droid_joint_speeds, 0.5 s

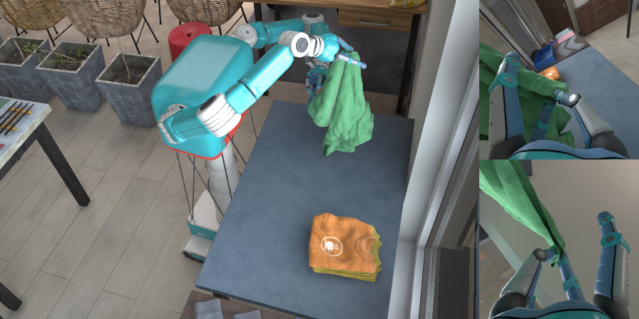R joints 125 49 -78 84 107 -45 26, 530 28 540, 55 69 -47, 36 31 88, 0, tips 0 -6 125, 75 0 122, 0 4 127, -83 0 119. L joints 60 61 -44 121 -67 33 -100, 415 47 305, 11 -96 -27, -94 -19 28, 0, tips 0 -2 122, 76 0 122, 0 -11 126, -76 0 122. Torso joints 413. Base. Camera 791 -1125 1369, -35 57 -74, 91 41 -12

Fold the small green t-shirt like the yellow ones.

[-0.09, -0.23, 0.04, -0.12, -0.11, 0.17, -0.12, 1.00, 0.000, 0.000, 0.000, 0.000, 0.000, 0.000, 0.000, 0.000, 0.000, 0.000, 0.000, 0.000, -0.06, 0.46, 0.22, 0.27, 0.44, 0.13, 0.52, 1.00, 0.000, 0.000, 0.000, 0.000, 0.000, 0.000, 0.000, 0.000, 0.000, 0.000, 0.000, 0.000, 0.000, 0.000, 0.000, 0.000]
